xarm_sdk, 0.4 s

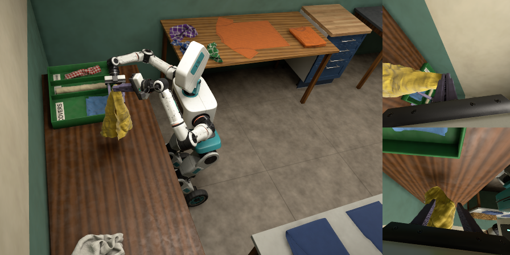R 487 -166 220, 8 82 -57, -100 10 0, 68. L 526 76 550, 74 -53 -40, 33 -23 91, 1. Base. Camera 690 1252 1606, -32 -59 -74, -93 34 12
right.set_servo_cartesian([486.9, -166.4, 220.5, 179.6, 55.2, -96.0])
right.set_gripper_position(454)
left.set_servo_cartesian([525.7, 75.8, 550.1, 113.8, 0.1, 54.4])
left.set_gripper_position(10)
base.move(0.0, 0.0, 0.0)

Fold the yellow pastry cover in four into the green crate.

right.set_servo_cartesian([486.7, -166.6, 220.6, 179.6, 55.2, -96.0])
left.set_servo_cartesian([525.7, 75.8, 550.2, 113.7, 0.1, 54.3])
left.set_gripper_position(0)
